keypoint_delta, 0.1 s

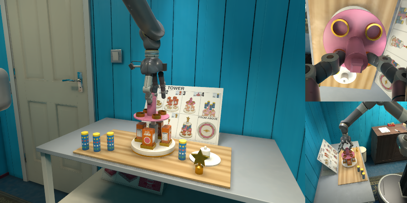R -3 153 849, 0 100 3, 30 -3 95, 33, tips 0 -30 175, 30 103 173, 0 27 177, -30 95 176. Camera 393, 0 19 98, 100 -1 0

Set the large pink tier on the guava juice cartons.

R508508494505499514497500485t500516495i500505497m500475491r500500500
